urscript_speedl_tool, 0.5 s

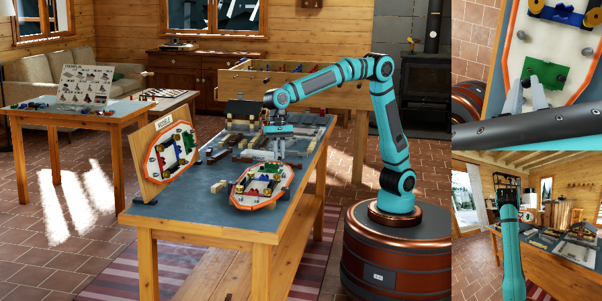R 213 639 2081, 5 96 -26, -98 0 -17, 15. Base. Camera 735, 0 28 96, 100 0 0

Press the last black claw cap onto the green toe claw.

speedl(in_tool([0.003, 0.002, 0.002, 0.00, 0.00, 0.00]), a=5)
rq_move(255)
set_base([0.000, 0.000, 0.000])
